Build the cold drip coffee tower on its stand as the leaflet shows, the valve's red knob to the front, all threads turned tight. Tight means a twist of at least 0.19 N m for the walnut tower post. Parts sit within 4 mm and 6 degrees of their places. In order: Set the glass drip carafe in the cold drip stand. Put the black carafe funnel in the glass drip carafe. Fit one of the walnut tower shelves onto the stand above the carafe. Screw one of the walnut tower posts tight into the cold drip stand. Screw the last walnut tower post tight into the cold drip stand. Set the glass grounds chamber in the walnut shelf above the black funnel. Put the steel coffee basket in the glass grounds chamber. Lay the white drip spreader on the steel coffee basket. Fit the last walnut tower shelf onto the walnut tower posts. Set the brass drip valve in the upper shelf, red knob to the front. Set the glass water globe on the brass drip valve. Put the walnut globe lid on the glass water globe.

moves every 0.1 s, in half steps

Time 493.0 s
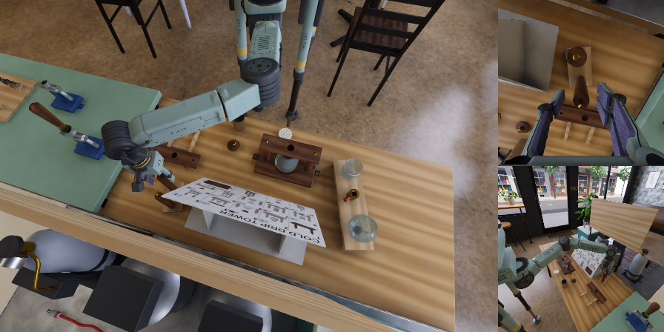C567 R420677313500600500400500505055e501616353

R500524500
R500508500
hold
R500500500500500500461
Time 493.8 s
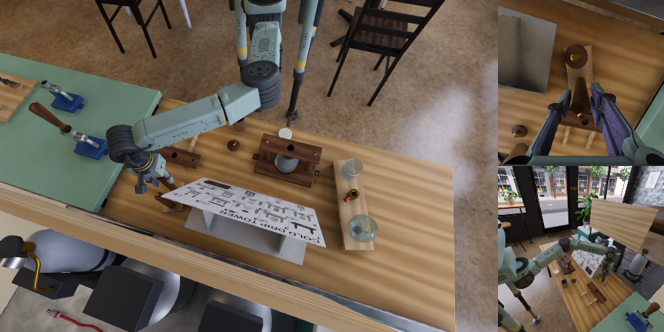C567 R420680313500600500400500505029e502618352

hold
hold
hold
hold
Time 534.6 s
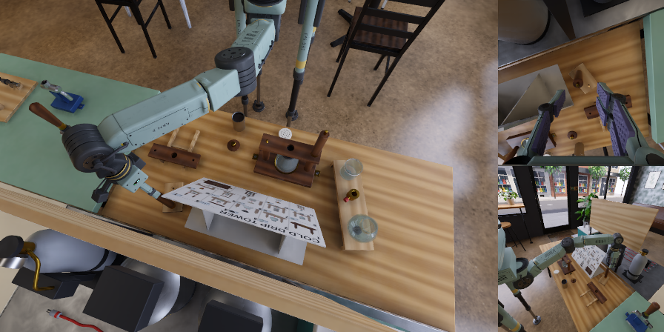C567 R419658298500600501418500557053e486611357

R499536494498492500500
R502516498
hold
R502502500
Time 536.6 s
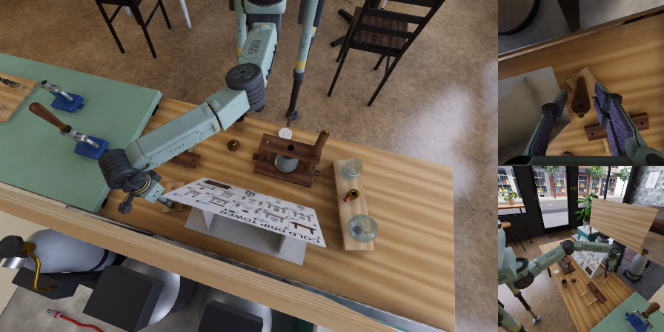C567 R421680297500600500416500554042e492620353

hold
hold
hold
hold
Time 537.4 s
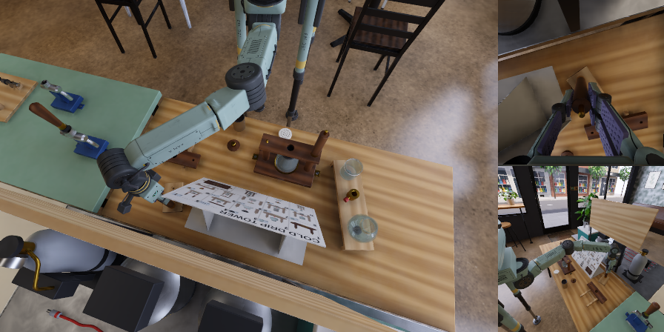C567 R421678297500600500416500554024e492620353

R503438504500494502500
R512438510500484500500
R533434529500466500500
R550434552500450500500
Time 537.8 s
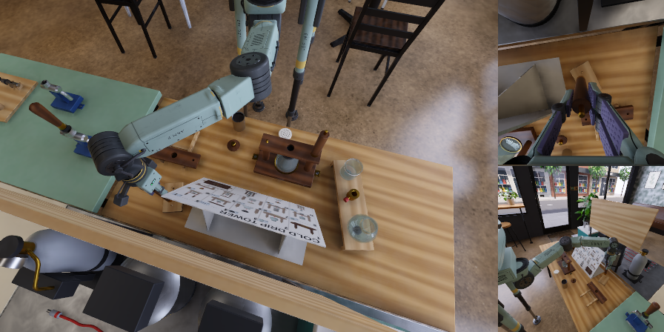C567 R425665301500600500408500539024e495613354

R568438567500436500500e604446513
R573446573502432500500e604464515
R578454574504426499500e602480515
R582456575504424499500e600492517
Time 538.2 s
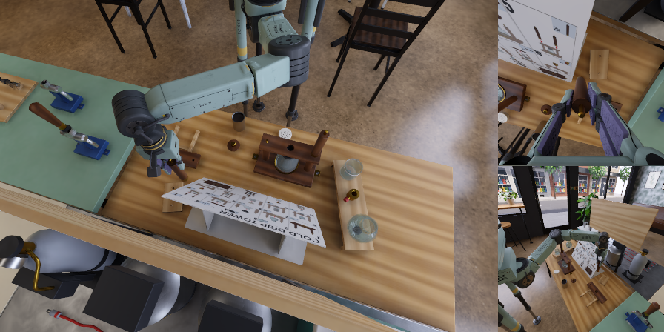C567 R440654316499600499400499491024e517604358

R584456573504422499500e597492524
R588458574502418500500e596492530
R587460568502418500500e589490535
R590462566504418499500e590478550
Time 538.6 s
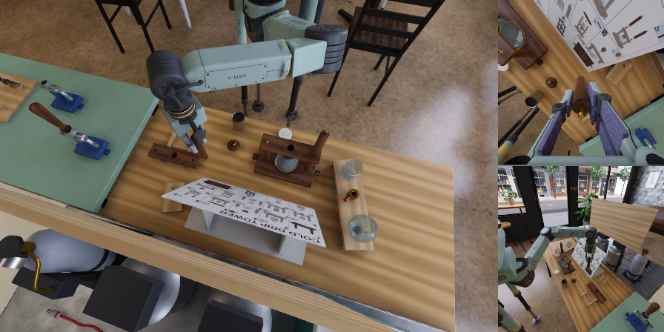C567 R458645331499600499421498438024e538602364

R594460563504416499500e588486552
R597462558502418500500e587492556
R600464548502422500500e583484567
R604464539504422499500e579472580
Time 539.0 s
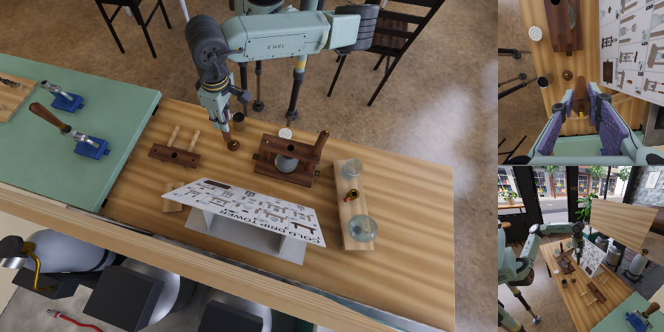C567 R475638341499600498461498408024e556598376

R612466527504422499500e575480584
R614474513502428500500e569502571
R611492495502434500500e562522556
R597512485502442500500e549520546
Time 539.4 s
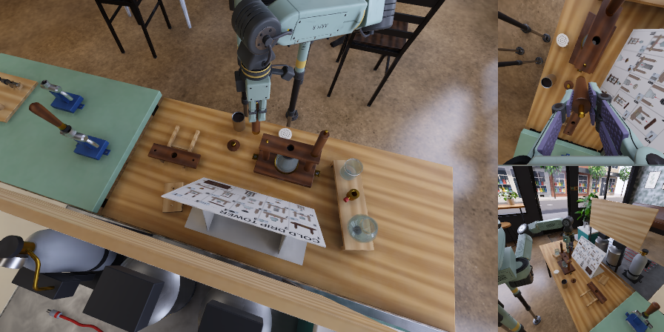C567 R500634344499600500516500401024e571598392

R562528485502456500500e532514533
R531534491500472498500e519510519
R510526496500488498500
R504514499500496500500
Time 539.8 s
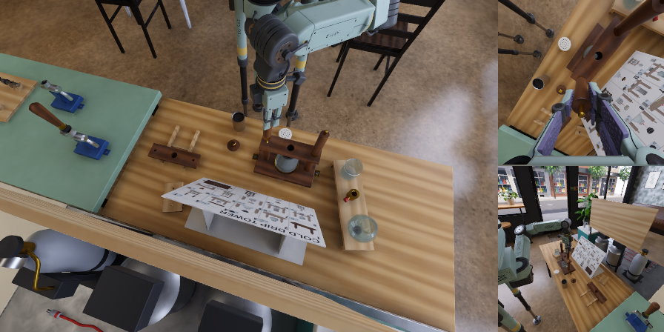C567 R506639342500600500533500406024e575600396

hold
hold
hold
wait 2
R500512498498500500500
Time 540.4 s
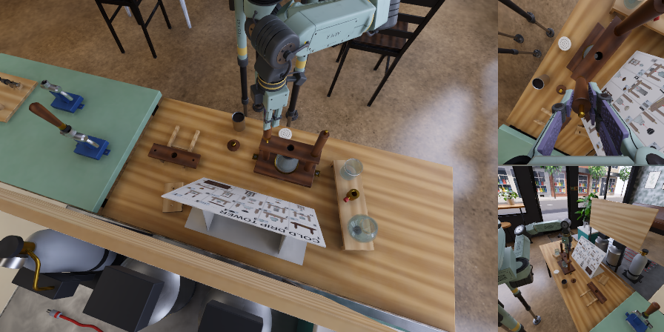C567 R506640342499600500534500406024e576601396

R500524498
R500526500
R502518500
R500514500
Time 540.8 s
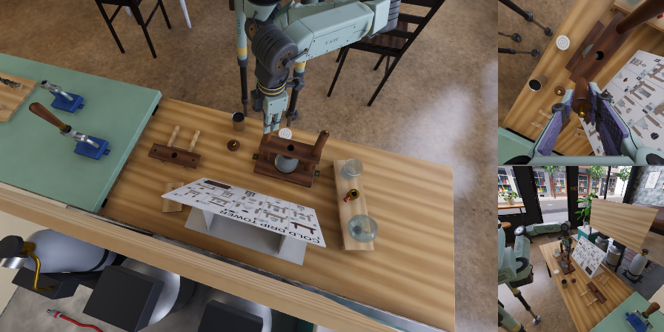C567 R507645342499600499534499406024e577603396

R500512500500506498500
R500508500500544498500
R502502500500586500500
R502502500500610500500e507538483
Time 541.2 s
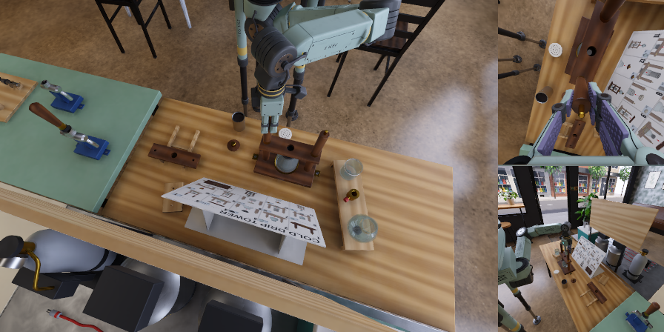C567 R506646342499600499495499400024e577607394

R502502500500612500500e504526489
R500502500500616500500e501510496
R502502500500614500500e502508498
R502502500500614500500e502500502
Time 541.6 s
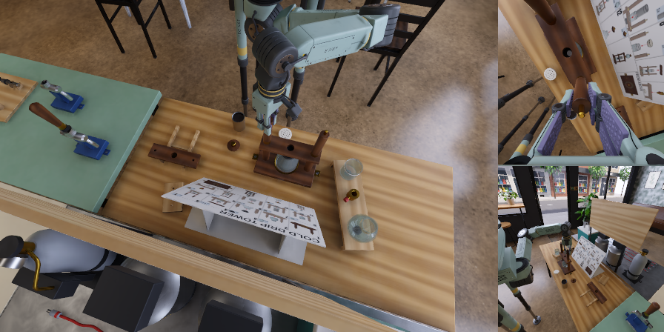C567 R507646342499600499425499434024e578610393

R502502500500614500500e502502502
R500502500500614500500e500498502
R500502498500614500500e500498502
R500502498500614500500e500502498
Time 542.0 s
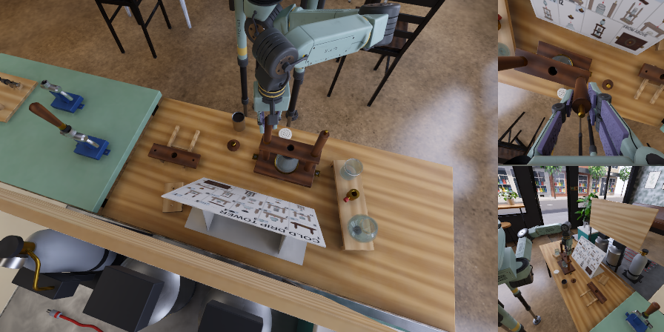C567 R506646342499600500401499510024e577609393

R500502498500612500500e500496502
R500502500500610500500e501508496
R500502500498612500500e502504500
R500502498500614500500e500502498
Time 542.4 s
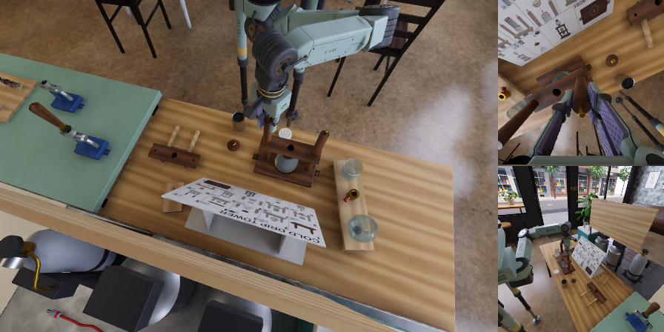C567 R506646342499600500437499578024e577610392

R500502498500614500500e498498498
R500502500500614500500e498496500
R500502500500614500500e500500500
R500502500500614500500e498494502
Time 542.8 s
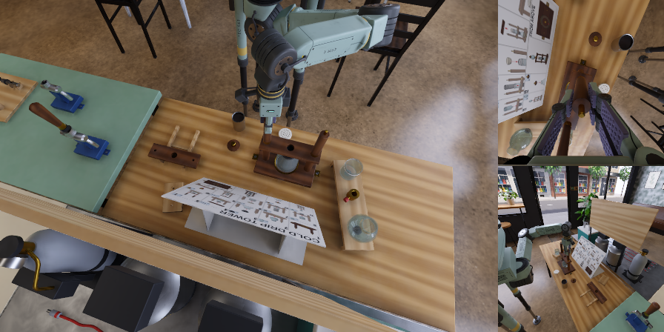C567 R506646342499600501513499599024e577609392

R500502500500612500500e499506496
R500502500498612500500e500500500
R500502500498610500500e500502498
R500502500498614500500e500498502
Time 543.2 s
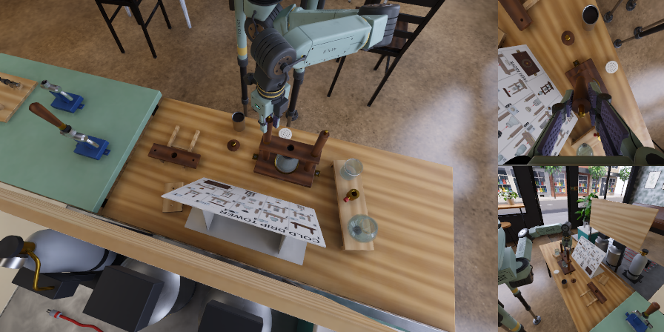C567 R506646342500600500573500568024e577609392

R500502500500614500500e500498502
R500502500500614500500e500502500
R500502500498606500500e502508498
R500502500498568500500
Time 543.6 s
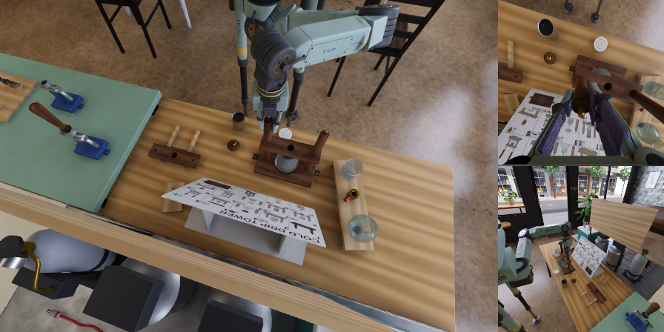C567 R506646342500600499599500488024e577610392

R500502500500528500500
hold
hold
R500502500500498500511
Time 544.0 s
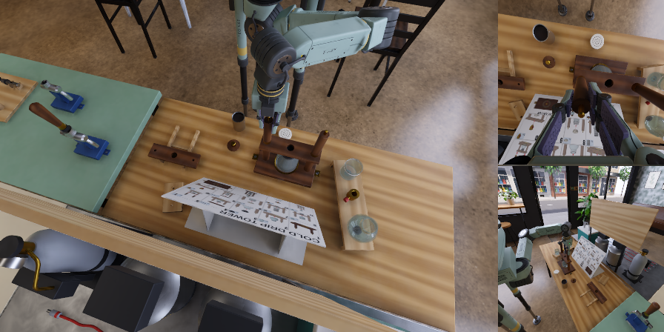C567 R506646342500600499598500482024e577611392

hold
hold
hold
R500500500500492500500
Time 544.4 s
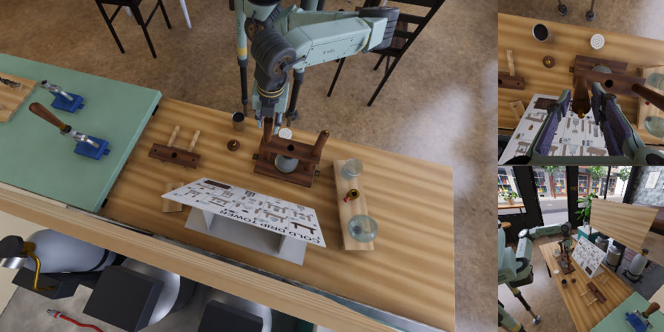C567 R506646342500600499599500483035e577611392

R500498500500456500500e498474514
R500498498500416502500
R500496498500394502500
R502498500500390500500e496474515
